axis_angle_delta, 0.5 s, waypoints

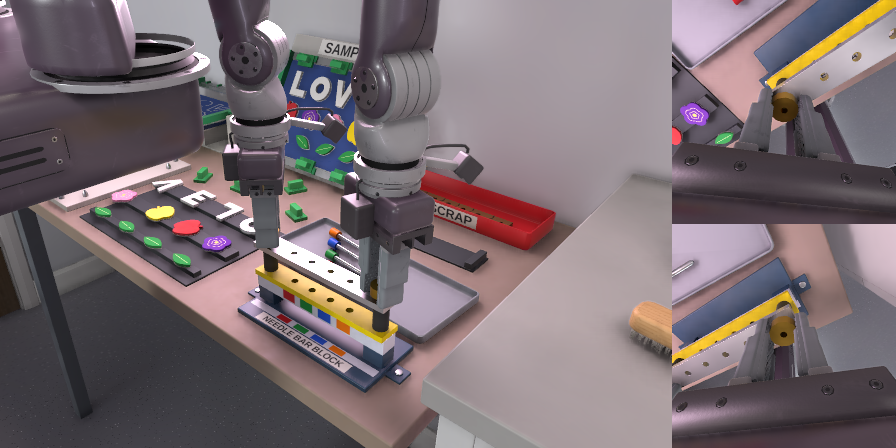R 252 -308 892, -1 1 -100, -32 -95 0, 24. L 251 -125 893, 1 -1 -100, -71 -70 0, 26. Base. Camera -152 -597 1239, 66 58 -48, 66 -75 1

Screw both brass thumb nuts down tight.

right position: 0.0 0.0 0.0; rotation: 0.51 0.21 0.84 0.2; gripper: 3.6
left position: 0.0 0.1 -0.1; rotation: 0.64 0.55 0.54 0.1; gripper: 4.1
base: 0.0 0.0 0.0
